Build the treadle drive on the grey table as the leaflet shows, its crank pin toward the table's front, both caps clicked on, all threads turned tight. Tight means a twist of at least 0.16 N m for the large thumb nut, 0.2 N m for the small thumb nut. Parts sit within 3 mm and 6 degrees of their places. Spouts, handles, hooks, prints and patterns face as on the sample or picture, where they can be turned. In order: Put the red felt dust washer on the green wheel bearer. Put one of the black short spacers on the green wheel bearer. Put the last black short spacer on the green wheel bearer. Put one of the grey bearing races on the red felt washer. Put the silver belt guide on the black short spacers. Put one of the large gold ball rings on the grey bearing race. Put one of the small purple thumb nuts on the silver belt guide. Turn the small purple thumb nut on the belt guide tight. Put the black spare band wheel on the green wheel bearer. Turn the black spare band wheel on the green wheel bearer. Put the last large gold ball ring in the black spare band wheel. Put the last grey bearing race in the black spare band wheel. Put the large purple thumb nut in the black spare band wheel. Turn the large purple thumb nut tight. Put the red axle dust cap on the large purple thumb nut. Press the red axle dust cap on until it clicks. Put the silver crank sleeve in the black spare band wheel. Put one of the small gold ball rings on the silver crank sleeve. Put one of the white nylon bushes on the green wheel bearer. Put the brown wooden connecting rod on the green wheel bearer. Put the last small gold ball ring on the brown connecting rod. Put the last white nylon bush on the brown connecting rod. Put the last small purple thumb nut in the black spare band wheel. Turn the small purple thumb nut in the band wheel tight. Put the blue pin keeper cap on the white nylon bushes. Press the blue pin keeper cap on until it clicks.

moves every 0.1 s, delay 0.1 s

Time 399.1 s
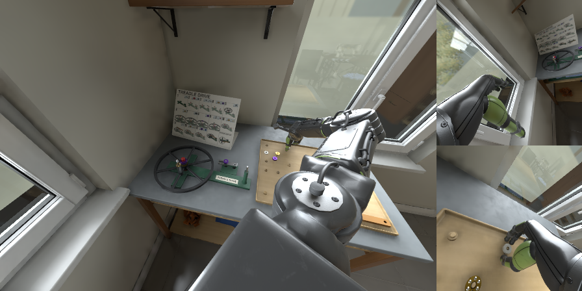C542 R601648412500600500554500584031t515524624i524570625m507570625r490540566l478539560e589556328 L420528210490596525535527410096t515512623i521394624m504394625r487393622l472396602e401546138 E452542

hold
R500500500
hold
hold
R499501500
R499502500t500501500
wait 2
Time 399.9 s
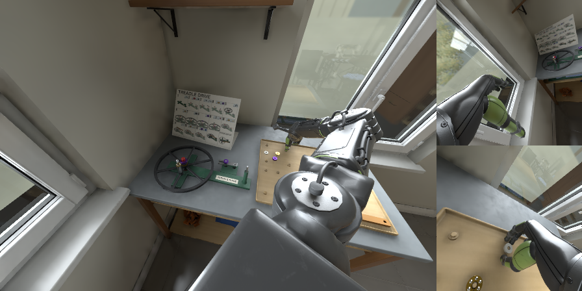C542 R601649412500600500554500584031t515524624i524570625m507570625r490540566l478539560e589556329 L420528210490596525535527410096t515512623i521394624m504394625r487393622l472396602e401546138 E452542

Rt501500500
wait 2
R500499500
R501497500
R500496501
hold
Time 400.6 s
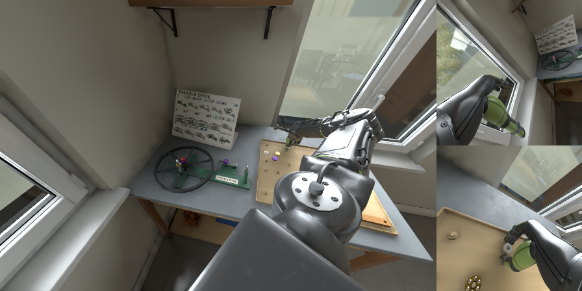C542 R602648412500600500554500584031t516524624i524570625m507570625r490540566l478539560e589556328 L420528210490596525535527410096t515512623i521394624m504394625r487393622l472396602e401546138 E452542

Rt499500500
hold
Rt499504500i500495500m500495500
hold
Rt500505500i500495500m500495500
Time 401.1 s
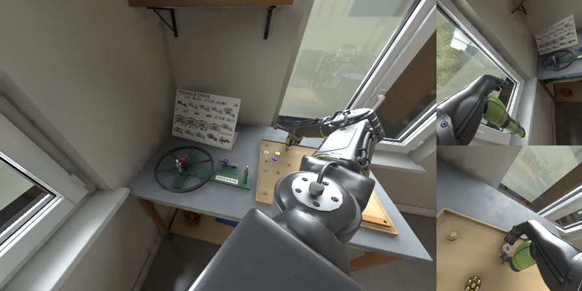C542 R602648412500600500554500584025t515527624i524566625m507566625r490540566l478539560e589556328 L420528210490596525535527410096t515512623i521394624m504394625r487393622l472396602e401546138 E452542

Rt500504500i500495500m500495500
Rt500504500i500495500m500495500
Rt500501500i500494500m500497500
Rt500499500i500494500m500500499
Ri500496500
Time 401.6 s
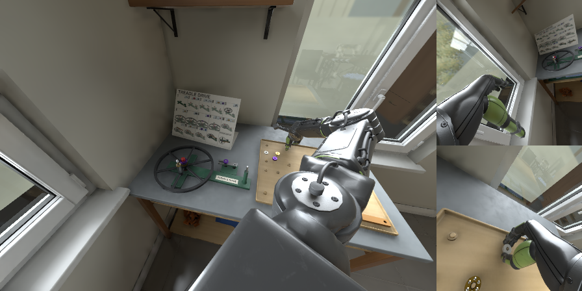C542 R602648412500600500554500584018t515528625i524560626m507563626r490540566l478539560e589556329 L420528210490596525535527410096t515512623i521394624m504394625r487393622l472396602e401546138 E452542

Rt501506499i499498499m499496499
Rt501511498i498497498m499494499r500500497l501501498
Rt501508498
Rt500508498i499496498m500495498r500500497l501501497
Rr500500497l501500497
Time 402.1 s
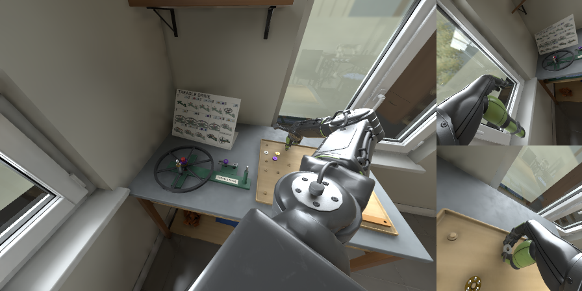C542 R601648412500600500554500584016t515530624i523559625m506562626r490540563l479540558e589556328 L420528210490596525535527410096t515512623i521394624m504394625r487393622l472396602e401546138 E452542

Rr500500497
Rm500495498r500500497l500500498
Rr500500497l500500498
R500496499
R500492499t499508498r500501498l500501498
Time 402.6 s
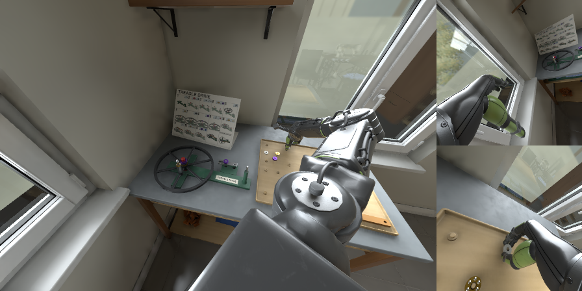C542 R602648412500600500554500584016t515530624i524559625m506562626r491540559l479540554e589556328 L420528210490596525535527410096t515512623i521394624m504394625r487393622l472396602e401546138 E452542

R499485499
R498477500
R498466499m500494498r499501499l500501498
R496458499t500509498
R488458496r499501499
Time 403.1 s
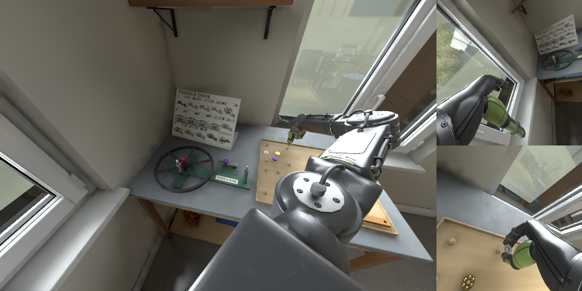C542 R601635412500600500554500584016t514530624i524559625m507562626r490541557l479541552e594554323 L420528210490596525535527410096t515512623i521394624m504394625r487393622l472396602e401546138 E452542

R479464493t500511497m499493497r500501499
R477475492500494500500t500512497
R478487493499488500500r500501499
R473493491499484501500
R465494489500482501500
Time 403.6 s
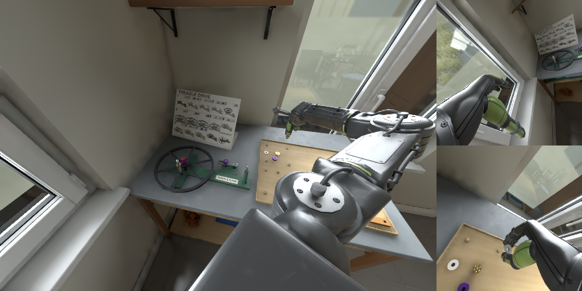C542 R589621407500600500540500592015t514530624i524559625m506562625r490543556l478541551e600551314 L420528210490596525535527410096t515512623i521394624m504394625r487393622l472396602e401546138 E452542

R460493486500482500500e506501490
R456493485500482500500
R455492484499482500500
R455492484499482500500
R455493485499482501500
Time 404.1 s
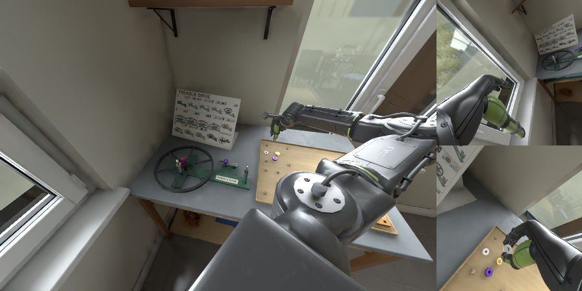C542 R566617399501600500506500600015t514530624i524559625m506562625r490543556l478541551e602550310 L420528210490596525535527410096t515512623i521394624m504394625r487393622l472396602e401546138 E452542

R455493485500482501500
R455493485500482500500
R455492485500482500500e498503504
R455492485499482500500e496506508
R454492485499482500500t499511497i500497500m500492497
